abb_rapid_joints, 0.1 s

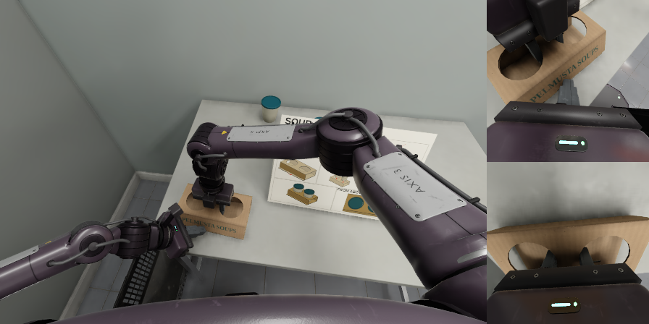R joints 78 -4 -108 67 -70 2 -3, 426 75 856, -12 3 -99, -27 -96 0, 34. L joints 10 67 -55 122 -24 -16 -136, 354 114 867, 32 -58 -75, -87 -49 0, 0. Torso joints 807. Base. Camera 124 -1 1509, 60 -3 -80, -4 -100 0
T_ROB_R: MoveAbsJ [77.7,-3.9,-107.8,66.5,-70.0,2.5,-2.9], vmax, fine, tool0;
T_ROB_R: g_MoveTo 34.3;
T_ROB_L: MoveAbsJ [9.7,67.1,-54.6,121.9,-24.5,-16.2,-135.6], vmax, fine, tool0;
T_ROB_L: g_MoveTo 0.0;
Set_torso [806.6];
Set_base [0.0,0.0,0.0];

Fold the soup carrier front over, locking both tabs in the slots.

T_ROB_R: MoveAbsJ [76.8,-4.4,-108.5,65.5,-69.2,2.5,-3.4], vmax, fine, tool0;
T_ROB_R: g_MoveTo 29.9;
T_ROB_L: MoveAbsJ [10.3,66.2,-54.4,121.1,-24.8,-16.2,-135.6], vmax, fine, tool0;
T_ROB_L: g_MoveTo 3.5;
Set_torso [805.7];
Set_base [0.1,-0.2,0.0];
